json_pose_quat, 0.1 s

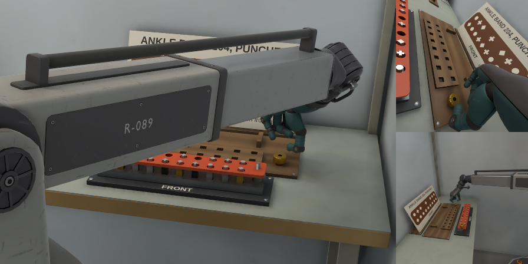R 845 26 39, 0 1 -100, 40 92 1, 21, tips 17 20 105, 16 76 106, 6 36 86, -9 31 78, -18 32 70. Base. Camera -280 -465 604, 78 48 -41, 53 -84 3
{"arm": {"position": [0.845, 0.026, 0.039], "rotation": [0.001, -0.205, -0.979, -0.004], "gripper": 0.021, "thumb": [0.017, 0.020, 0.105], "index": [0.016, 0.076, 0.106], "middle": [0.006, 0.036, 0.086], "ring": [-0.009, 0.031, 0.078], "little": [-0.018, 0.032, 0.070]}, "base": [0.000, 0.000, 0.000]}

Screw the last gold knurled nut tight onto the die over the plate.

{"arm": {"position": [0.844, 0.026, 0.036], "rotation": [0.001, -0.206, -0.979, -0.003], "gripper": 0.020, "thumb": [0.017, 0.020, 0.106], "index": [0.017, 0.076, 0.105], "ring": [-0.008, 0.031, 0.077], "little": [-0.018, 0.033, 0.070]}}
